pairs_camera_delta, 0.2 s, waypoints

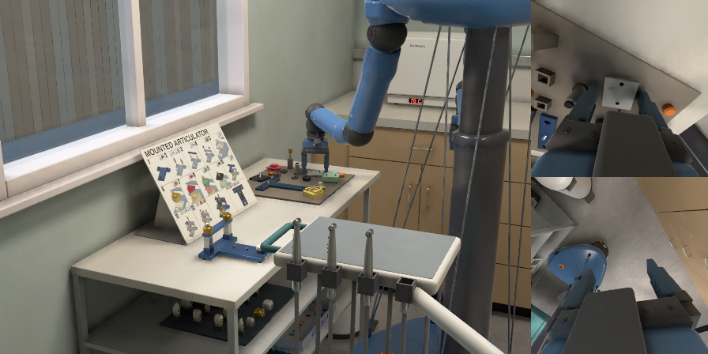R 777 -125 2739, 1 96 29, 82 -17 55, 94. L 188 -22 2622, 1 96 29, 99 4 -16, 72. Base. Camera 1563, -1 -96 -29

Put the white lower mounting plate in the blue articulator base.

R: position x=+0 y=+0 z=+0 | L: position x=+0 y=+1 z=+0 rotation rx=-0.1 ry=+0.0 rz=+0.0 grip=-22 | base forward=+0 left=+0 turn_left=+0.0
